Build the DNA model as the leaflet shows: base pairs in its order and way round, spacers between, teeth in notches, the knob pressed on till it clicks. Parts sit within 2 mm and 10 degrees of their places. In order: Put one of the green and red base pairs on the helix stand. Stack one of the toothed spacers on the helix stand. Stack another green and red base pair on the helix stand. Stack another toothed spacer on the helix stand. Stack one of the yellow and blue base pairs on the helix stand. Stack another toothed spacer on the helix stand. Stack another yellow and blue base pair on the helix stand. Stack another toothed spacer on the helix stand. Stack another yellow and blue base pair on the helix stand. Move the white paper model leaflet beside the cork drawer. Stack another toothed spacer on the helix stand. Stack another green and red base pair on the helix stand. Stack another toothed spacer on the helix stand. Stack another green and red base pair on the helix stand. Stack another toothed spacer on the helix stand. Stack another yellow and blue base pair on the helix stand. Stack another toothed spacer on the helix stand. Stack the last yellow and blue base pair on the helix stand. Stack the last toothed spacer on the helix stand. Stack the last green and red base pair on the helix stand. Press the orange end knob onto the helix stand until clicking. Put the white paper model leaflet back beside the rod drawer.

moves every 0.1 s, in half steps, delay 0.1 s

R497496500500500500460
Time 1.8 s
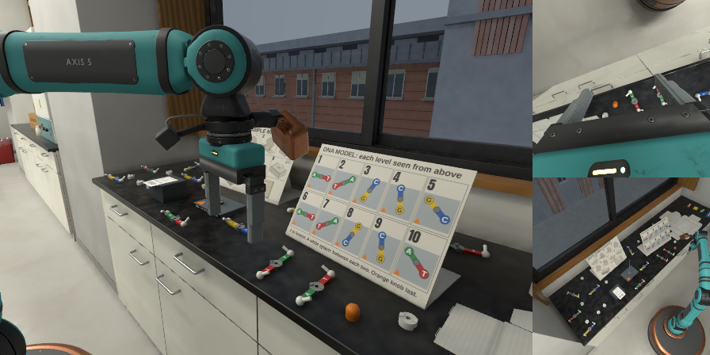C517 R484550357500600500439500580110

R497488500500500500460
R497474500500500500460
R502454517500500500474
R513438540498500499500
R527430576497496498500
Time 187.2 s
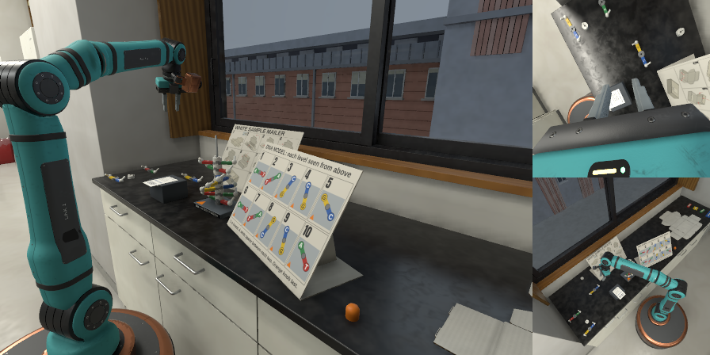C517 R397521572481593530584500554038

R502560539497434497500
R502558536497424497500
R501552530498420496500
R501550528498418496500
R502550527499416496500
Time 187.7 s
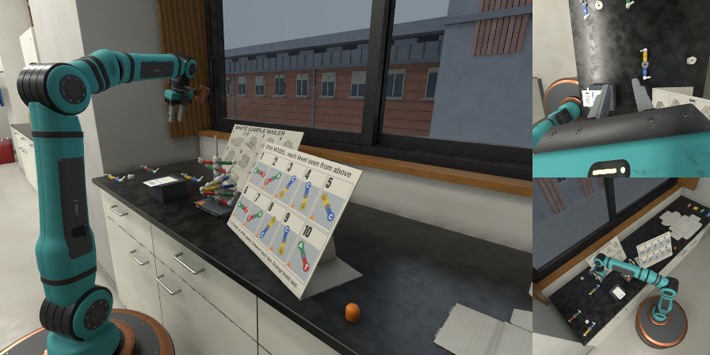C517 R398534580472594517551500586038

R502550528499416496500
R501552527500418496500
R501550527500418496500
R502550528501418496500
R503550527502418496500
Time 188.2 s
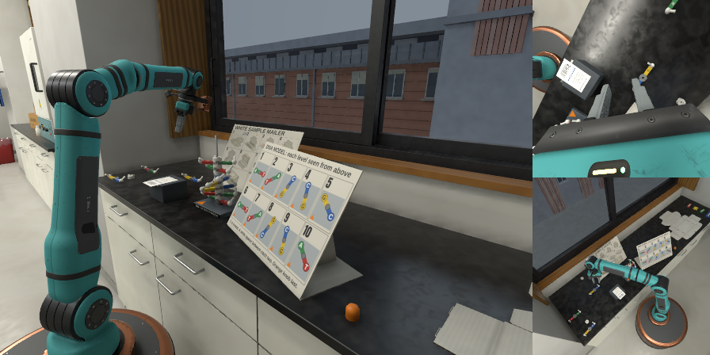C517 R399547588471596495483500599038

R503550527502418496500
R501550526503418496500
R502552527503418497500
R502552526504418497500
R501552526504418498500
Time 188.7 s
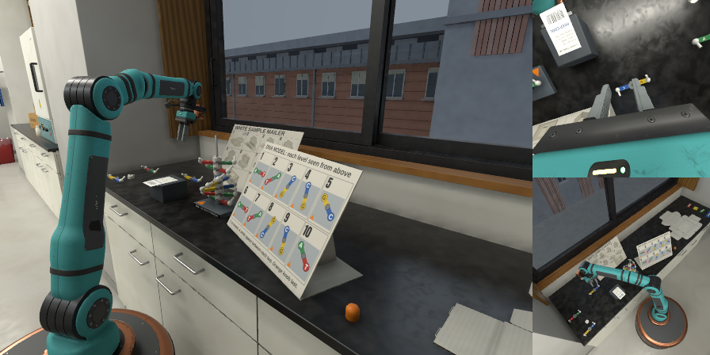C517 R399559594482597481428500570038

R502550524504418498500
R502552525504418499500
R501552524504418500500
R501552526505418498500
R502550524506418499500
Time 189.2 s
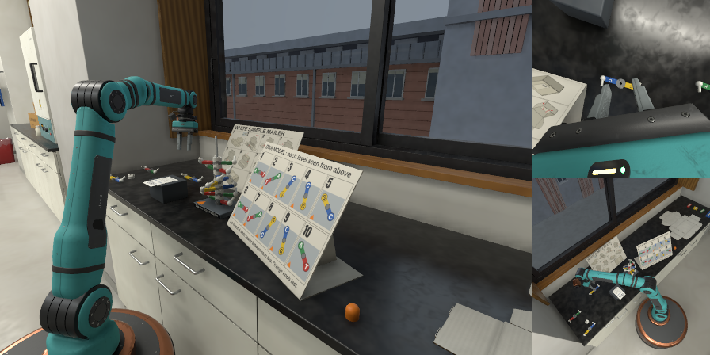C517 R400571600497597477401500514038

R500552523506418500500
R501554522506418501500
R502556521505420502500
R501556521505424502500
R502562520505434503500
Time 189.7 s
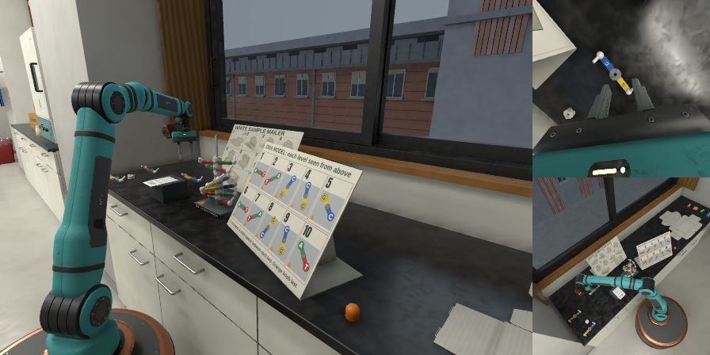C517 R400582605508598482409500458038

R499564518502448502500
R501556512502468502500
R499540506
R500518500
hold
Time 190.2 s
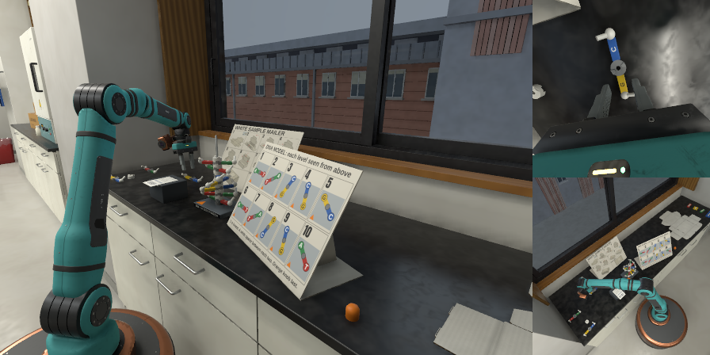C517 R400595609512598487430500429038

hold
hold
R500498498
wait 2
R500510498
R500524500
R500540500
